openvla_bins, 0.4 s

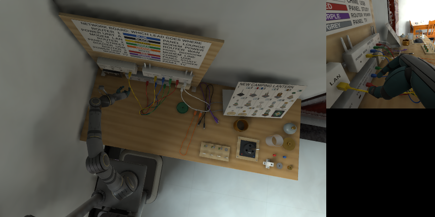R -225 -124 1161, 19 -64 74, 97 24 -4, 14, tips 13 21 105, 13 58 106, 6 37 62. Base. Camera 1356, 1 -19 -98

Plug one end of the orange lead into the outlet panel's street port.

128 128 128 128 128 128 45 128 128 128 128 128 128 128 128 128 128 128 128
